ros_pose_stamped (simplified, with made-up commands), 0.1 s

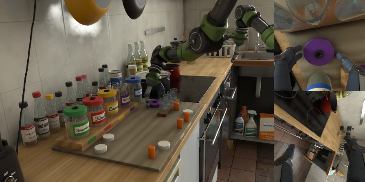R 352 -424 229, 61 -44 -65, 53 -38 76, 126, tips 0 -75 146, 12 74 147, -12 74 147. L 569 28 29, 0 1 -100, 8 100 1, 92, tips 0 56 146, 12 -54 147, -12 -54 147. Base. Camera -113 1100 460, 57 -77 -28, -81 -58 -6
right_pose: {position: {x: 0.3519, y: -0.4240, z: 0.2291}, orientation: {x: 0.809, y: 0.414, z: 0.189, w: 0.371}}
right_gripper: {position: 0.1261}
right_thumb: {thumb_x: 0.0000, thumb_y: -0.0749, thumb_z: 0.1456}
right_index: {index_x: 0.0115, index_y: 0.0737, index_z: 0.1467}
right_middle: {middle_x: -0.0115, middle_y: 0.0737, middle_z: 0.1467}
left_pose: {position: {x: 0.5688, y: 0.0283, z: 0.0288}, orientation: {x: 0.041, y: 0.999, z: 0.004, w: 0.001}}
left_gripper: {position: 0.0923}
left_thumb: {thumb_x: 0.0000, thumb_y: 0.0555, thumb_z: 0.1458}
left_index: {index_x: 0.0115, index_y: -0.0540, index_z: 0.1468}
left_middle: {middle_x: -0.0115, middle_y: -0.0538, middle_z: 0.1467}
base: {forward: 0.0000, left: 0.0000, turn_left: 0.000}

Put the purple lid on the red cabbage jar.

right_pose: {position: {x: 0.3517, y: -0.4241, z: 0.2290}, orientation: {x: 0.809, y: 0.414, z: 0.189, w: 0.372}}
right_index: {index_x: 0.0115, index_y: 0.0736, index_z: 0.1467}
right_middle: {middle_x: -0.0115, middle_y: 0.0736, middle_z: 0.1468}
left_pose: {position: {x: 0.5685, y: 0.0284, z: 0.0241}, orientation: {x: 0.041, y: 0.999, z: 0.002, w: 0.002}}
left_thumb: {thumb_x: 0.0000, thumb_y: 0.0554, thumb_z: 0.1458}
left_index: {index_x: 0.0115, index_y: -0.0539, index_z: 0.1469}
left_middle: {middle_x: -0.0115, middle_y: -0.0545, middle_z: 0.1470}
